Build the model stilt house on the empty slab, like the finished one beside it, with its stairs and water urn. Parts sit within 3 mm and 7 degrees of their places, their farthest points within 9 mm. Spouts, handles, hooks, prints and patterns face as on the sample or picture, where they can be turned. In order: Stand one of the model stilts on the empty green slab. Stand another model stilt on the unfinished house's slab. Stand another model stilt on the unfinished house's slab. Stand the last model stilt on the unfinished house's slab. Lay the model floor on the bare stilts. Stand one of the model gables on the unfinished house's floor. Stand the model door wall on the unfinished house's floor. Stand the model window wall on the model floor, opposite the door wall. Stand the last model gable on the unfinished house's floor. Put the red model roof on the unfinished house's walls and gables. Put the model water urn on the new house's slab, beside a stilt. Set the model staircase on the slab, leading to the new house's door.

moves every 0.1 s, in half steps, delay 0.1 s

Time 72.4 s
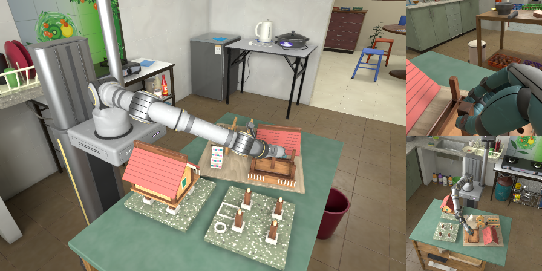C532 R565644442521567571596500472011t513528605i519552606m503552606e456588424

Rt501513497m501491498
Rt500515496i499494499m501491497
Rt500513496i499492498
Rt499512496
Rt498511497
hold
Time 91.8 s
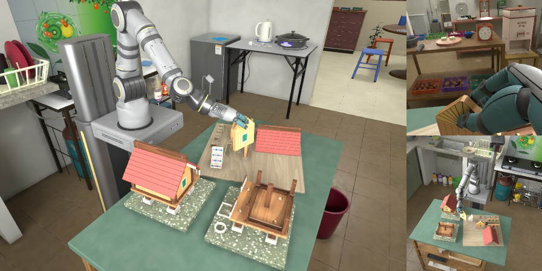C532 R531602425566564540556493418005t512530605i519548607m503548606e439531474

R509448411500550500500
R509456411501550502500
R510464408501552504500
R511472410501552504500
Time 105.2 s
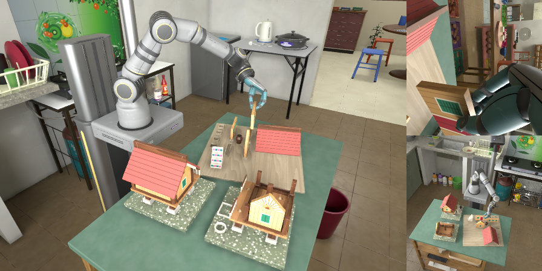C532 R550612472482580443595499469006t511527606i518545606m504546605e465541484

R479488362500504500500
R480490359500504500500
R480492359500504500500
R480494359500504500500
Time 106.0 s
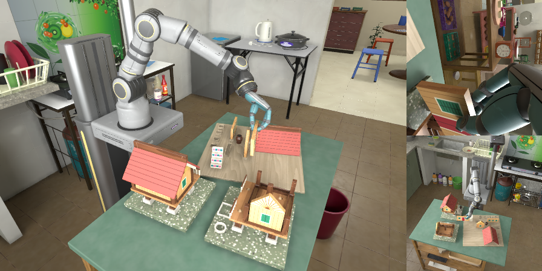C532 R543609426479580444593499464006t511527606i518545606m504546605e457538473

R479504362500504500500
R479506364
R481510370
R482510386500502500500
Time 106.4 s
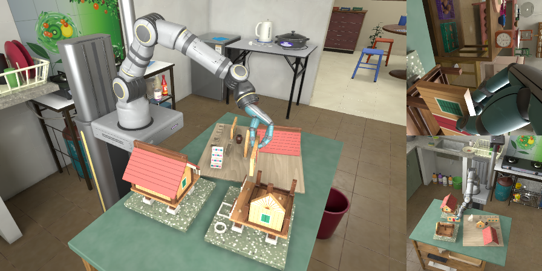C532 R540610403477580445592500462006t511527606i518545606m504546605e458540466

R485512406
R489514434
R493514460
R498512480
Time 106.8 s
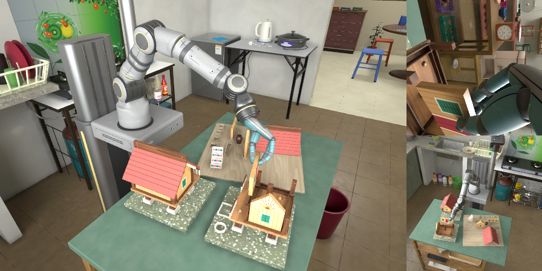C532 R537612389477580445592500461006t511527606i518545606m504546605e459544459

hold
hold
hold
hold
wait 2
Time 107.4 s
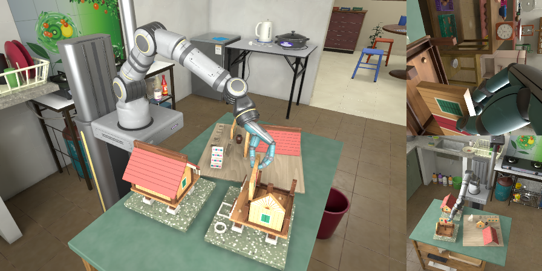C532 R537614387477580445592500461006t511527606i518545606m504546605e460546457

R501498502
hold
hold
R498500501
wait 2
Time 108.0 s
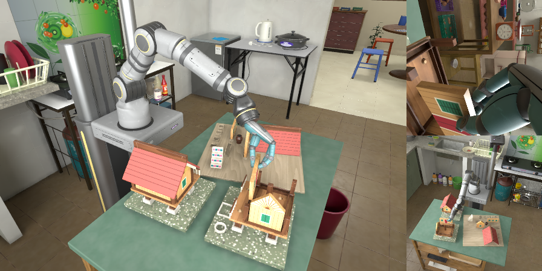C532 R537614387477580445592500461006t511527606i518545606m504546605e460545457

hold
R505502496499510504500
R509506495501516508500
R510518497499516509500
R506528500496510506500
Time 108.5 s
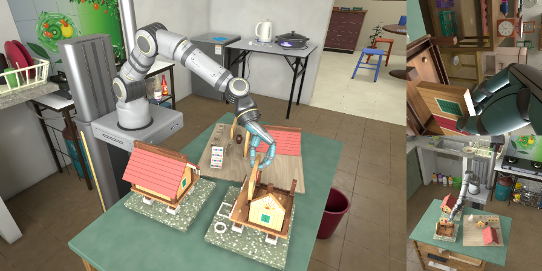C532 R537614387473580446590501457006t511527606i518545606m504546605e461547457

R502540499495504504500
R499548498
R499550498
R499546498
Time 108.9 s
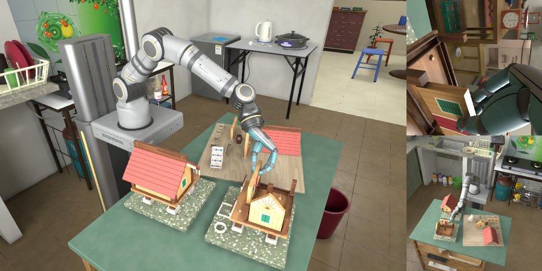C532 R538620387469578446588503454006t511527606i518545606m504546605e465550457

R500536500
R498528501
R497518499
R499514498
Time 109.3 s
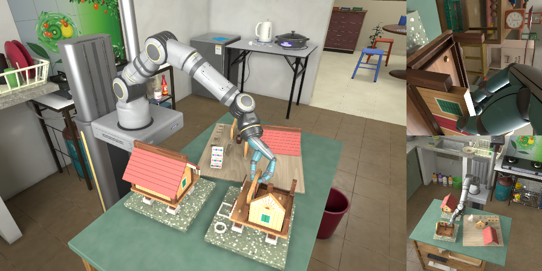C532 R538626387469578446589503454006t511527606i518545606m504546605e467552456

R501508502
R501506504
R501506504
R501508502504500499500
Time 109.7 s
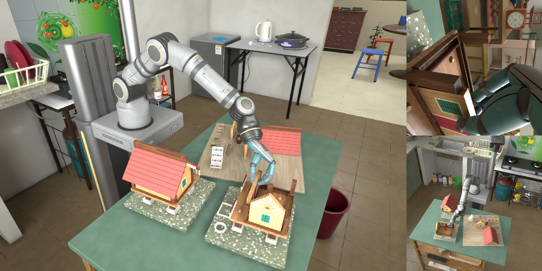C532 R538629387468578446588503454006t511527606i518545606m504546605e468553456

R499510496506500498500
R498512494507500496500
hold
R499506496
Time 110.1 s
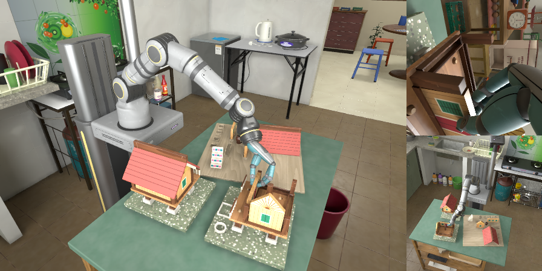C532 R538630387469579447589504454006t511527606i518545606m504546605e468553455

R499504498502500499500
hold
hold
hold
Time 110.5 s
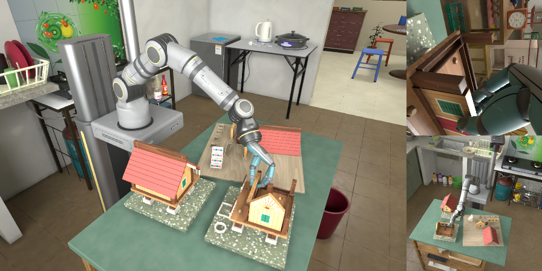C532 R538631387470580448589503454005t511527606i518545606m504546605e468554455

R497502499t500504499i500499499m500501500
R497500499t500501500i500500501m500499500
R499498498t500499500i500501500m500501500
R499498498t500498500i500501500m500501500
Rt500497500i500504500m500502500
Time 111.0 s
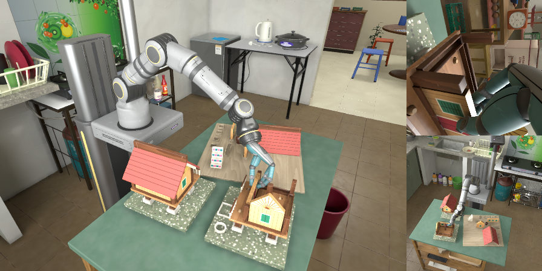C532 R538631387470580449589503454008t510526606i518547607m504547605e467553455

R500494500t500497500i500503499m500503500
R505484509t501494499i500513499m500509500
R510472518t502491499i500516498m500512500
R516462531t502492499i500516499m500513500
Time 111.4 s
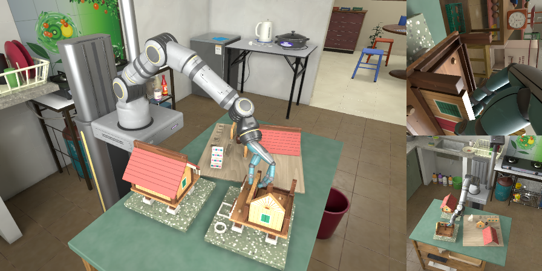C532 R539629387470580449589503454018t511521605i518551606m504552605e467553455

R517460541i500510500m500509500
R520466563e500478534
R521474586500498500500e501474544
R522482608498496501500
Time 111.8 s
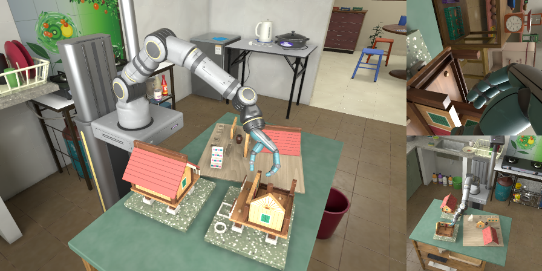C532 R541624393470580449589503454036t512515605i518564605m504563605e467550458

R521488624496496499500
R520492632496494499500
R516494636494492500500
R514498636494490500500
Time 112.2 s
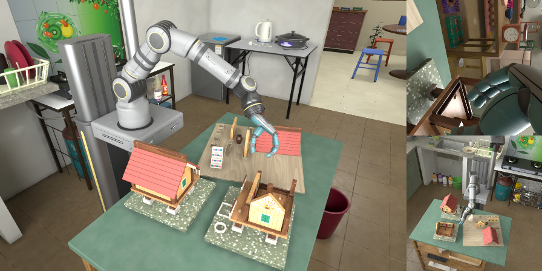C532 R545621415472579446590502456037t512514605i518564605m504564605e467546467

R511502637493490498500
R509506638493490498500
R504510637493490498500
R502514636493488498500
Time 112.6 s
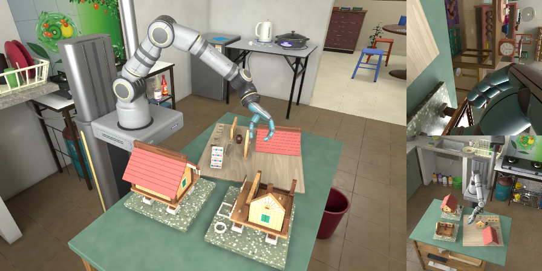C532 R547622438476577441592499462037t512514605i518564605m504564605e466543475

R497516635493488498500
R493522635493488498500
R491524635494490500500
R489528634494490500500
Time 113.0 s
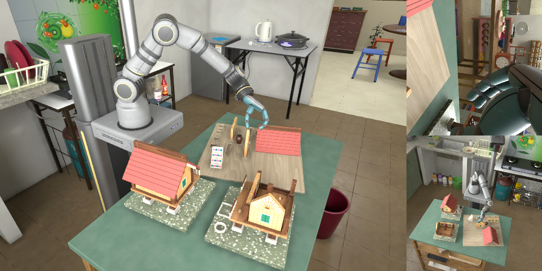C532 R547625461481575436595497468037t512514605i518564605m504564605e467543482

R486530633494490500500
R482532632493490498500
R479534631493490498500
R477536629493490498500
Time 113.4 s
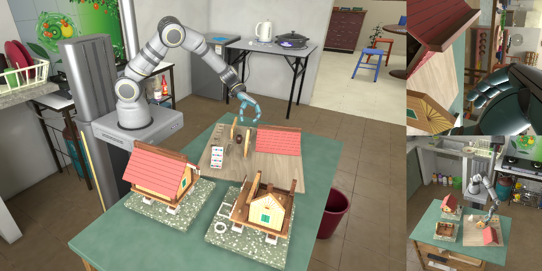C532 R545630484485572432596495474037t512514605i518564605m504564605e471546490

R474538628493490498500
R470538623496492499500
R470538615496494499500
R473534599
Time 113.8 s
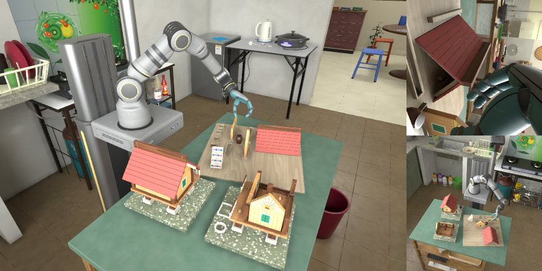C532 R541636505490570429598493479037t512514605i518564605m504564605e475552499

R476530583
R482524561500498500500
R488518540
R493510519
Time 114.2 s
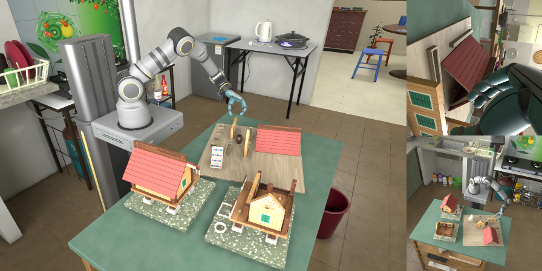C532 R538641518490569428598493480037t512514605i518564605m504564605e477558507

hold
hold
R499500498
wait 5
R501498496
hold
hold
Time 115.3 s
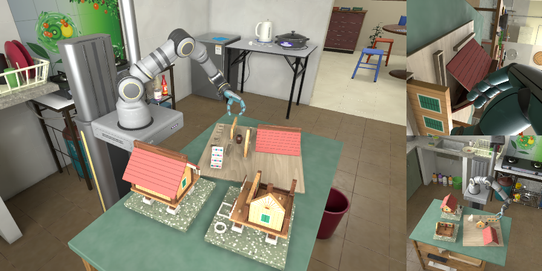C532 R537642521491569428598493481037t512514605i518564605m504564605e478559509

R498514488t500507500i500495500m499496500
R497528478501500502500
R496540468i500495500m500496500
R496540468t500505500i500495500m500496500
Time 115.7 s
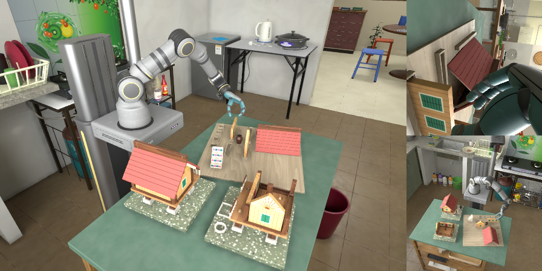C532 R537644519491569428598493481029t512519605i518561605m503561605e478560509

R495534472t500501500i500499500m500501500
R497524478t501505499i500497499m500499500
R498514486t500501500i500498500m500498500
Rt500503499m500499500
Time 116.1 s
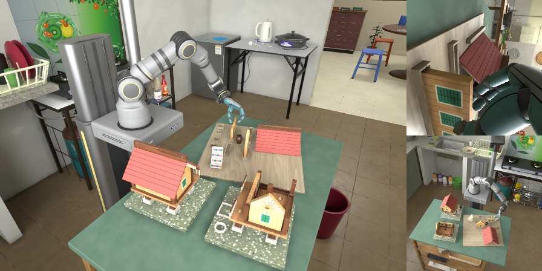C532 R536649515490569428598494481023t513522605i518557605m503559605e480561508

Rt501508498i500494499m500497499
Rt500499500i500499500m500498500
Rt500501500i500498500m500499500
Rt499495501i500503501m500499501
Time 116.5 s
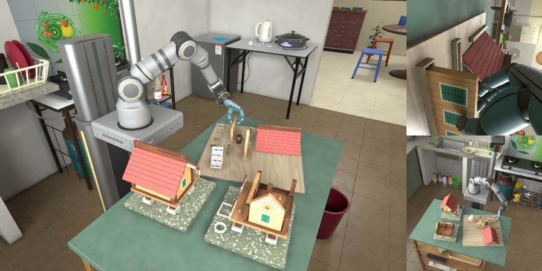C532 R536651514490569428598494481015t513527604i518553605m503556605e480562507

Rt500504501i501496500m500496501
hold
Ri500496500m500496501
Rt500505500i500496500m500495500
Ri499496500m500495500
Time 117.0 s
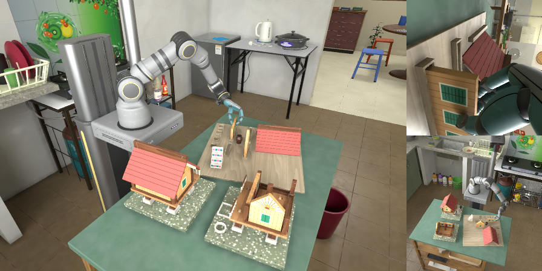C532 R536651514490569428598494481010t513528605i518550605m503553606e480562507

Rt501508499m500496499
Rt501511498i499496500m500495499
Rt501513496m500495498
Rt500511497
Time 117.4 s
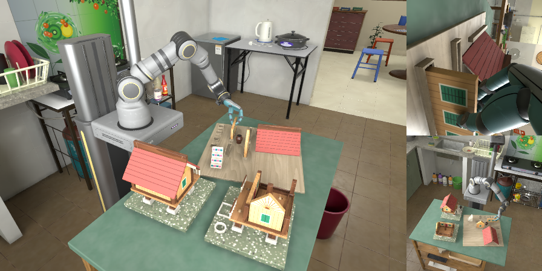C532 R536651514490569428598494481006t513531605i518549606m503549606e480562507

Rt499508497i500493498
Rt499507498
hold
hold
R499482498
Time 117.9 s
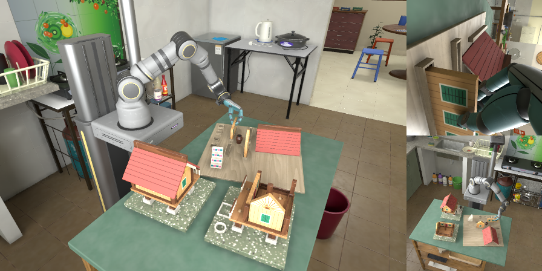C532 R536651514490569428598494481005t512531605i518549607m503549606e480562507

R501462496
R503434489
R505414477
R511402455500502500500
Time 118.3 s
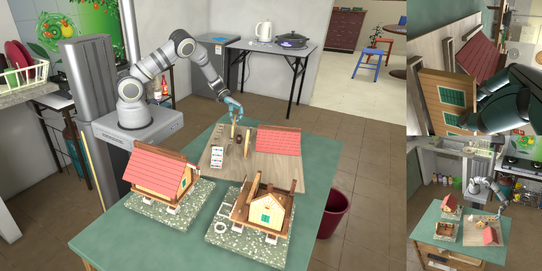C532 R536646514490569428598494481005t512530606i518548606m503549606e478558506

R517398429500504500500
R522406407500506500500
R526416393500506500500
R529428381500506500500
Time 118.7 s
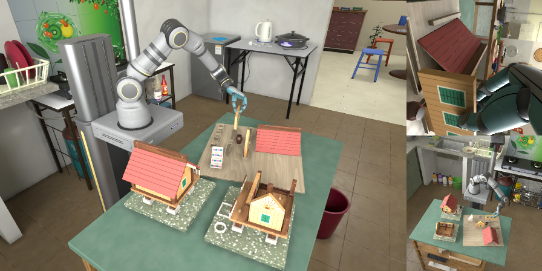C532 R538630504489569429598494480005t512530606i518548606m503549606e472548499

R532438376
R532446372500504500500
R532452370500504500500
R533458368
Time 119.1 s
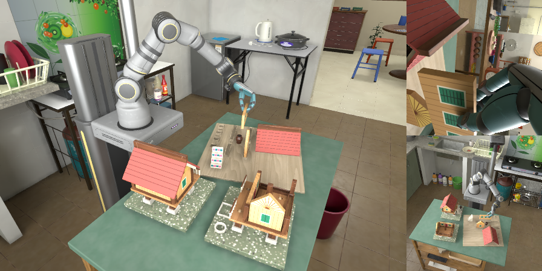C532 R544619484487569429597494477005t512530606i518548606m503549606e466542491

R532462366499504498500
R532466366
R532468366500504500500
R532472364500504500500
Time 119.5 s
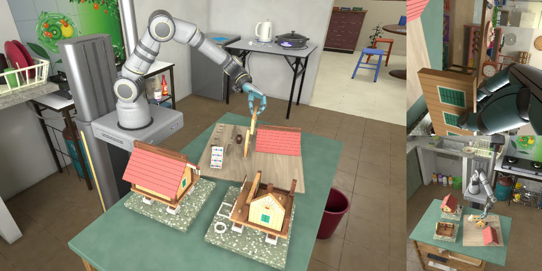C532 R549612462486569429596494475005t512530606i518548606m503549606e464540484

R529476362
R527478361500504500500
R525482362
R523486362499504498500e520524464
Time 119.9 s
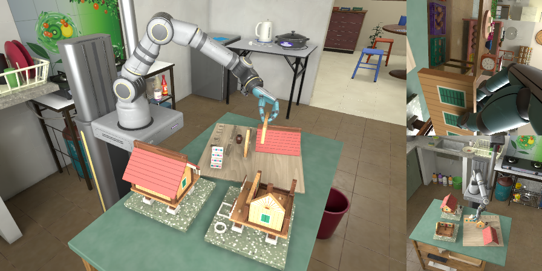C532 R554608440484569430596494472005t512530606i518548606m503549606e465541478

R520490361499504498500
R518494360499504498500
R515500358500504500500
R511506358498504501500
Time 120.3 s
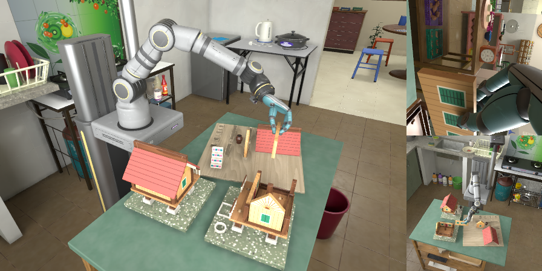C532 R558606417482570430595494470005t512530606i518548606m503549606e468546471

R510512360
R505518364499502498500
R503522371499502498500
R499524387
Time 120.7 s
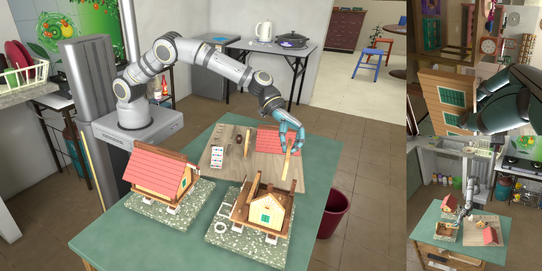C532 R560608394480569430594494468005t512530606i518548606m503549606e473555461

R497524406
R496522434
R496520461
R498514482500500500500
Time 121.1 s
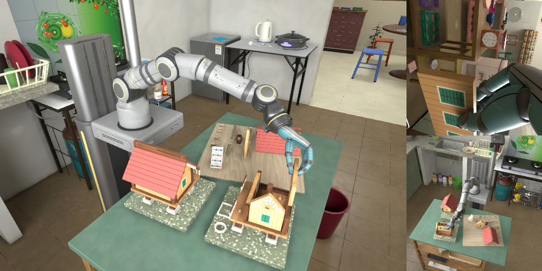C532 R560612377480569431594494467005t512530606i518548606m503549606e475565452

hold
hold
hold
hold
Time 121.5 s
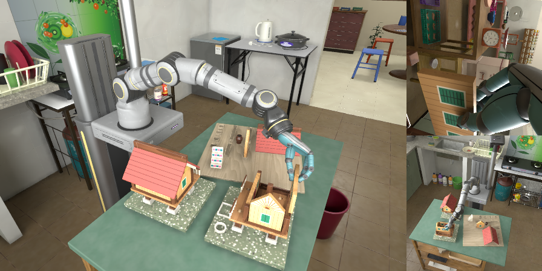C532 R559614375480569431594494467005t512530606i518548606m503549606e475567451

hold
hold
R499498503
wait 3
R500500500502506499500
R502504499502510499500
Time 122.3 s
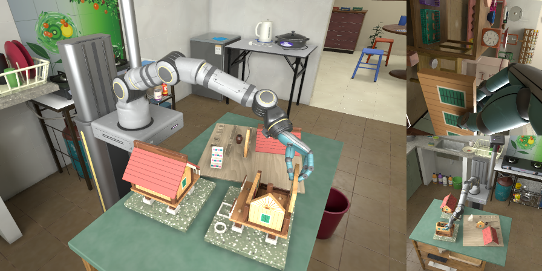C532 R559614375480569430594494467005t512530606i518548606m503549606e475567451

R503514501498508501500
R501526502495504504500
R498540501
R497548499
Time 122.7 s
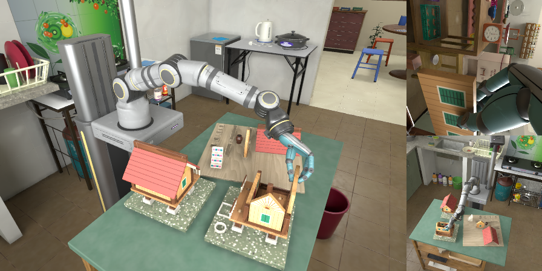C532 R560616375477569431593494463005t512530606i518548606m503549606e477569452

R499550498
R500544500
R499536498
R498528501
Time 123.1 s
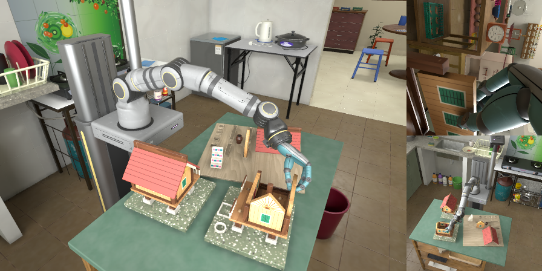C532 R560624375476568430593495463005t512530606i518548606m503549606e478572452

R497520499
R498512501
R501508502
R501506504
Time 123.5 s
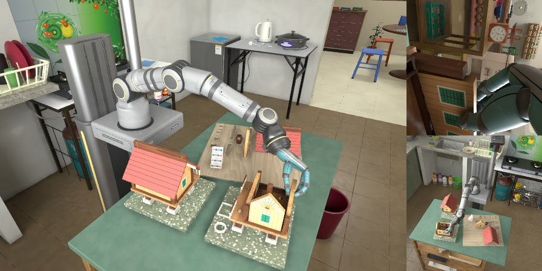C532 R559628375476568430593495463005t512530606i518548606m503549606e479574452

R501506504502502499500
R500508500
R499508496505500496500
R496508495507500496500
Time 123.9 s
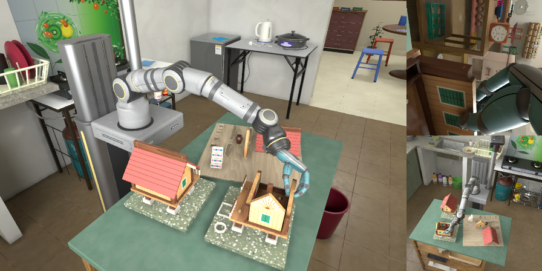C532 R560629376476568431593495463005t512530606i518548606m503549606e480574452

R496504495
hold
R499500498502500499500
hold
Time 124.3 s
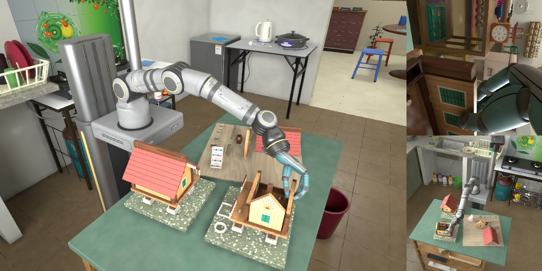C532 R559630375477571433592494462005t512530606i518548606m503549606e479575451

hold
hold
Rt500502499i500497499m500498499
R499498498t499500500i500499500m500499500
Rt500499500i500501500m500501500
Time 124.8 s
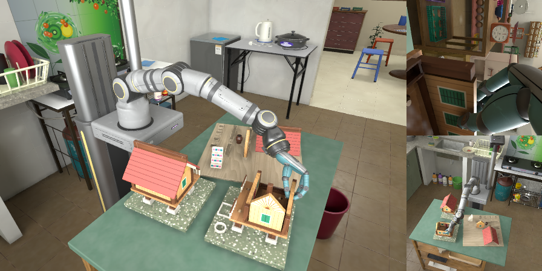C532 R560630375477571433592494462006t512530606i518548606m503549606e479575451

R497496499t500499500i500502500m500502500
Rt500498500i500503500m500503500
R499494503t500497500i500503500m500503500
R503482510t500493499i500507499m500507499
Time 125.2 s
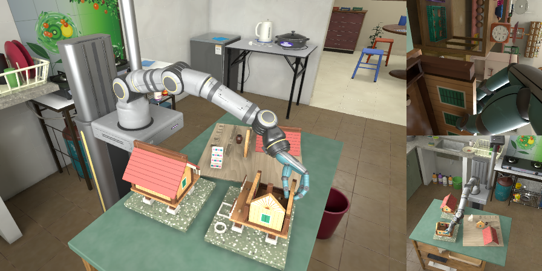C532 R559630375477571433592494462010t512528606i518550606m503550606e479575451

R507470521t501490499i500511499m500512499
R509456533501500497500t501489499i500513499m500512499
R507450542503498495500i500509500
R503454554508496485500m501503500e483432531
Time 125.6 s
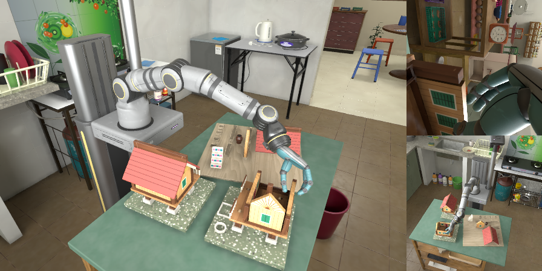C532 R560626378478571433592494462029t512519605i518560605m503561605e478572452

R496466566515494474500
R489478577521492466500
R485488583526490462500
R485496585529486461500
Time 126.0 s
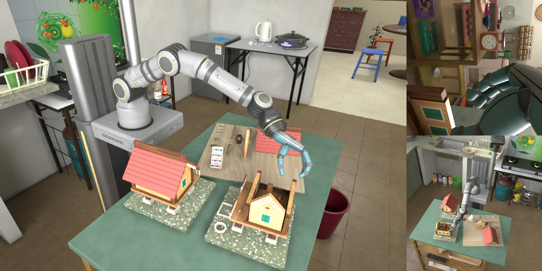C532 R561620388489577437592485465037t512515605i518564606m504564605e475559457

R485500585532486462500
R484506587536486467500
R483508585539486471500
R485510576541484472500
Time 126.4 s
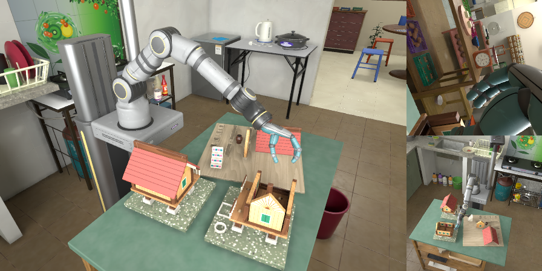C532 R560620401509585449591472468037t512514605i518564606m504564605e469549464

R488506567542482474500
R492502559543482476500
R492498553544482480500
R493500549546484481500
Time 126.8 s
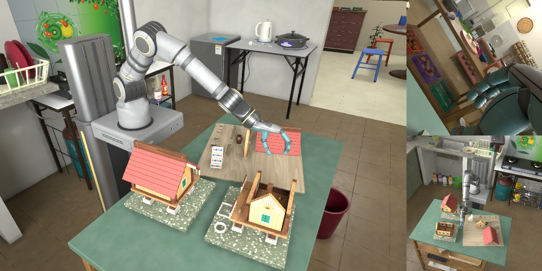C532 R557622416527593474589465469037t512514605i518564606m504564605e458546455

R491500545548484485500
R493500542549484488500
R491502543548482491500
R489504545549484495500
